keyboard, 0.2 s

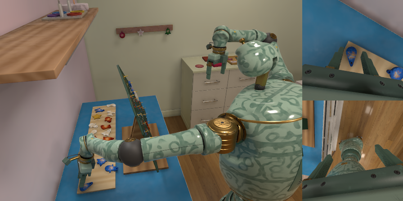R 334 462 1085, -2 100 -1, 80 2 59, 110. L -360 797 679, -32 94 -14, -39 0 92, 45. Base. Camera 862, -2 49 87, 100 4 0

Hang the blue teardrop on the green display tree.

L> d1 f25
